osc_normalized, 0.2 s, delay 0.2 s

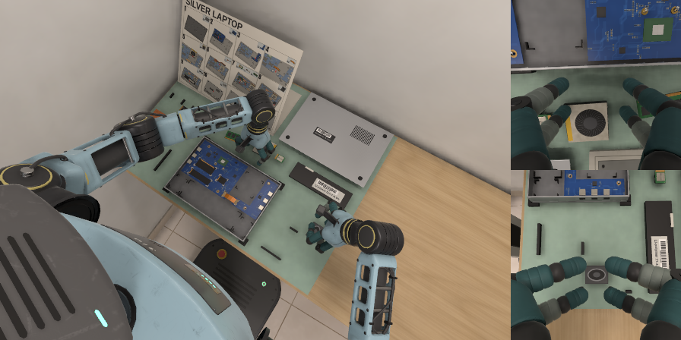R 366 -158 115, 0 50 -86, 100 0 -1, 16, tips 19 -16 109, 19 16 109, -19 16 109, -19 -16 109. L 474 123 33, -21 1 -98, 5 100 0, 58, tips 19 37 131, 19 -37 131, -19 -38 131, -19 37 131. Base. Camera 191 -127 916, 25 22 -94, 55 -83 -5

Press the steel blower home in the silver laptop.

[0.000, 0.000, 0.000, 0.000, 0.000, 0.000, 0.72, 0.000, 0.000, 0.000, 0.000, 0.000, 0.000, 0.000, 0.000, 0.000, 0.000, 0.000, 0.000, -0.001, 0.004, 0.027, 0.000, 0.000, 0.000, -0.05, 0.000, 0.000, 0.000, 0.000, 0.000, 0.000, 0.000, 0.000, 0.000, 0.000, 0.000, 0.000, 0.000, 0.000, 0.000]
